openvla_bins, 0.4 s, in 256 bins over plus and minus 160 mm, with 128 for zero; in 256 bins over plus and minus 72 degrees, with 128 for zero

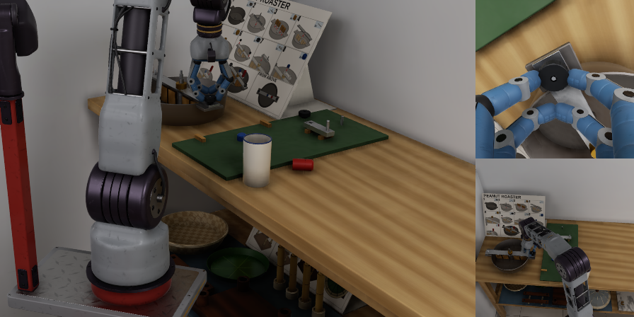R -70 -161 1872, -2 89 46, -99 4 -12, 23, tips 18 -20 147, 18 19 146, -18 5 142, -18 -5 142. Camera 656, 2 -92 -38

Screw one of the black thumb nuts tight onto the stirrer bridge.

139 130 124 127 211 164 14 128 132 125 128 123 124 128 125 126 128 131 126
